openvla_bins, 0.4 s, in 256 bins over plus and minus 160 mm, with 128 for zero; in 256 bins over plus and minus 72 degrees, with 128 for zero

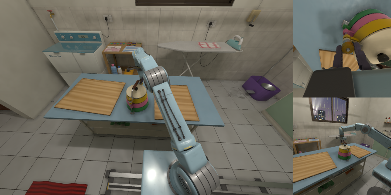R -48 -158 810, 0 68 74, 27 71 -65, 27. Base. Camera 674, 0 -67 -74

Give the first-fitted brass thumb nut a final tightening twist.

131 128 128 128 145 147 59 128 128 128
